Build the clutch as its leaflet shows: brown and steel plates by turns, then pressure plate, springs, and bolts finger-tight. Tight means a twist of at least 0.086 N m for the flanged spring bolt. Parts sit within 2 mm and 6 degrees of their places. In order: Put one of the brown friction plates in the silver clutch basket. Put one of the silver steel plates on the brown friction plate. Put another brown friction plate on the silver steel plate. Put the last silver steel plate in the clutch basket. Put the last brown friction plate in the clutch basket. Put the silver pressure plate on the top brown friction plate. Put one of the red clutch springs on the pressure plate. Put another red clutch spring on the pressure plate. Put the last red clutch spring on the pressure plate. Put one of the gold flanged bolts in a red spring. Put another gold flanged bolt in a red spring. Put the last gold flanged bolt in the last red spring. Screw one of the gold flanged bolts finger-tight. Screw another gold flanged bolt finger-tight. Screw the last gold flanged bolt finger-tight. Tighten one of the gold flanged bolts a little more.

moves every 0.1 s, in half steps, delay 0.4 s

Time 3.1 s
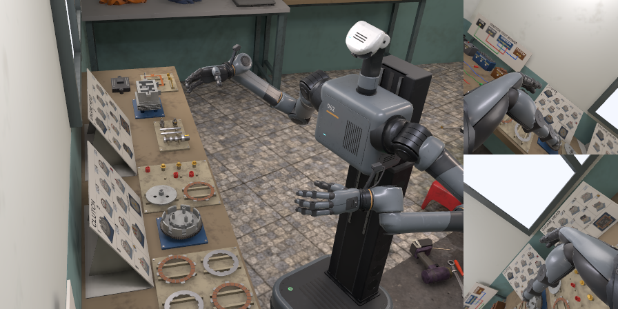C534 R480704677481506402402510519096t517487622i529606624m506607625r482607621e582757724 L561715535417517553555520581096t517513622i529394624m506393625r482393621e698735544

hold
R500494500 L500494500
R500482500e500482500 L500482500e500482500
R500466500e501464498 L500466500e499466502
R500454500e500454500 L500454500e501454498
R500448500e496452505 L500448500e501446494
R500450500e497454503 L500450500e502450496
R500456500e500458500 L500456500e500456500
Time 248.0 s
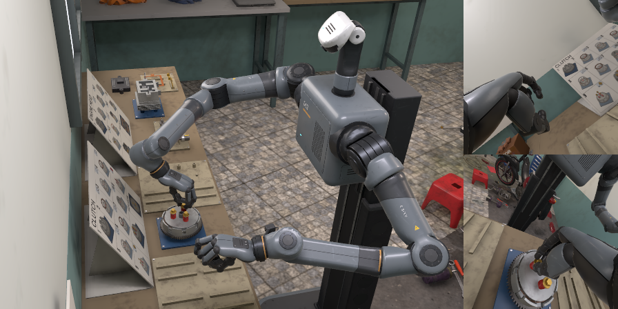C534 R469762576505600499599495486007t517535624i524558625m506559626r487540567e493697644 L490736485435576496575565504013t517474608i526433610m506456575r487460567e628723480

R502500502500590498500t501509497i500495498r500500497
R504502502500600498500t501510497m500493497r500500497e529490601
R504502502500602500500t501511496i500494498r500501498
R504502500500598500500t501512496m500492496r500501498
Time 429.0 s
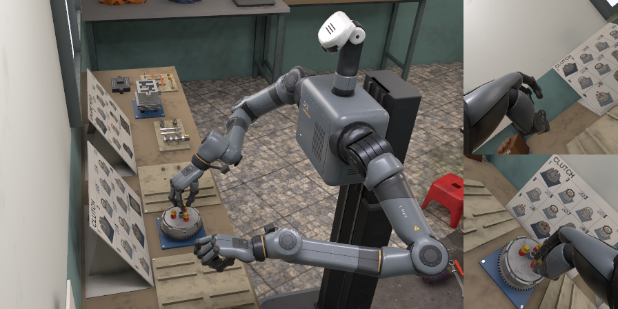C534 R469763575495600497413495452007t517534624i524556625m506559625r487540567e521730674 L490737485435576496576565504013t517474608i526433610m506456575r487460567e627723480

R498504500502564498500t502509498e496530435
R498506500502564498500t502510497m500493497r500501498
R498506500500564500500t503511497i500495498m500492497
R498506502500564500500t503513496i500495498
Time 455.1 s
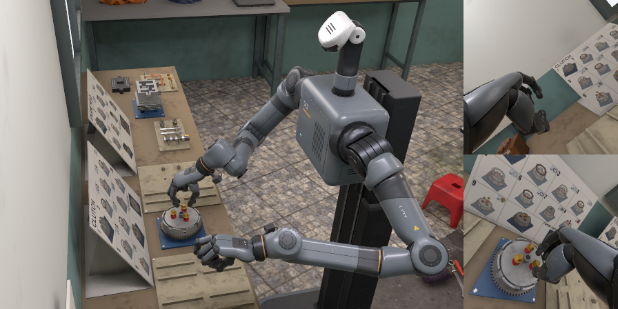C534 R469761575495600500400495502023t517527623i525566624m506567625r487540566e527743655 L490737485435576496575565504013t517474608i526433610m506456575r487460567e627723480

R493460529499496508500
R492446545497492512500
R488436561497490514500
R485434573496490518500e515476576
R484440579496488520500
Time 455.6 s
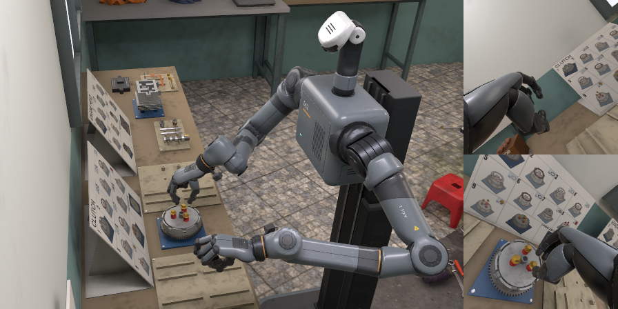C534 R469758577493600500400493501023t517527623i525566624m506567625r487540566e527743657 L490737485435576496575565504013t517474608i526433610m506456575r487460567e627723480

R482452585496486522500
R481466591496486522500
R481480599496486524500
R478492602496486526500e608456589
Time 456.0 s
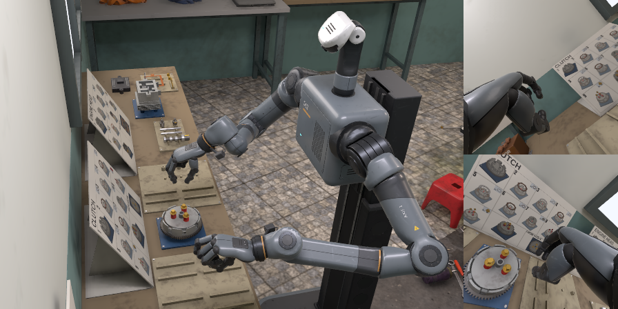C534 R466745589483598497402483495023t517527623i525566624m506567625r487540566e529739669 L490737485435576496575565504013t517474608i526433610m506456575r487460567e627723480

R478500602495484528500e616454573
R476502602493484528500e614460553
R476504604493486528500
R476504604496486526500
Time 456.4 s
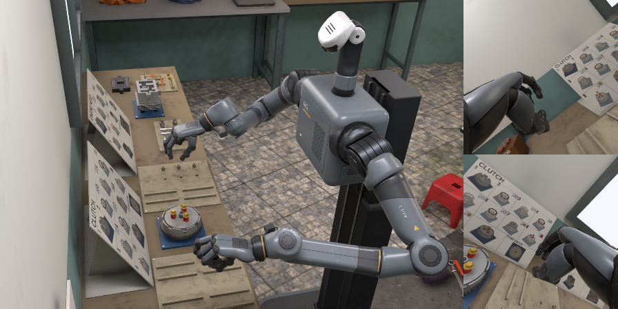C534 R461737609467594491407466485023t517527623i525566624m506567625r487540566e544732690 L489737485435576496575565504013t517474608i526433610m506456575r487460567e627723480

R479506594496488524500
R480504581496490520500
R487504557497492514500
R491502533497496508500
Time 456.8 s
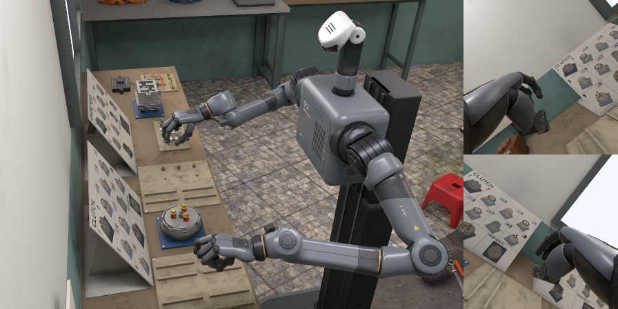C534 R456736629453586483417450477023t517527623i525566624m506567625r487540566e568723702 L490737485435576496575565504013t517474608i526433610m506456575r487460567e627723480

R495502516
R499502506500500502500
hold
R500500500
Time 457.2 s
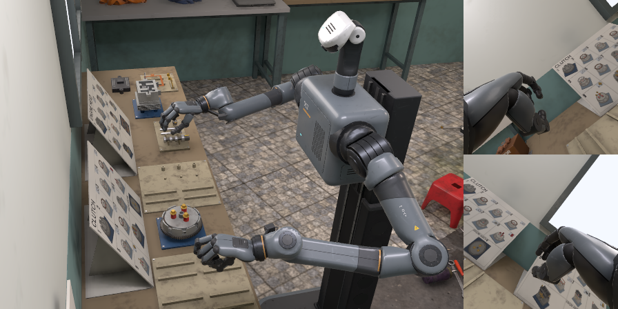C534 R451736649441577475429436470023t517527623i525566624m506567625r487540566e577717705 L490736485435576496575565504013t517474608i526433610m506456575r487460567e627723480

hold
hold
hold
hold
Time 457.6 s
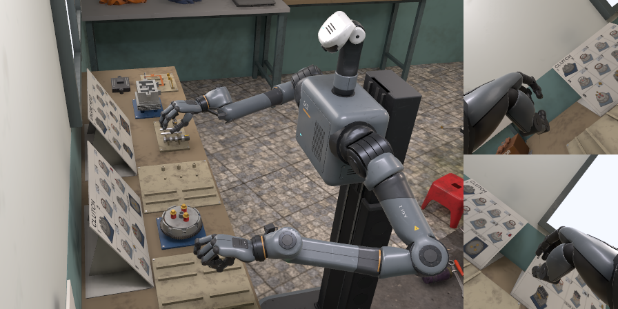C534 R451737651440575474431434470023t517527623i525566624m506567625r487540566e578717705 L490737485435576496575565504013t517474608i526433610m506456575r487460567e627723480

hold
hold
hold
hold
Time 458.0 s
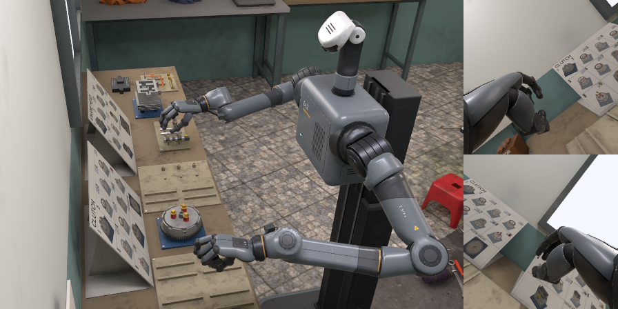C534 R451737651440575474431434470023t517527623i525566624m506567625r487540566e578718705 L490737485435576496576565504013t517474608i526433610m506456575r487460567e627723480

hold
hold
hold
hold
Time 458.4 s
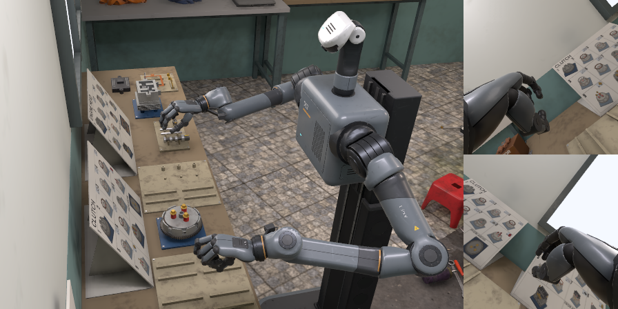C534 R451737651440575474431434470023t517527623i525566624m506567625r487540566e578718705 L490737485435576496575565504013t517474608i526433610m506456575r487460567e627723480

done
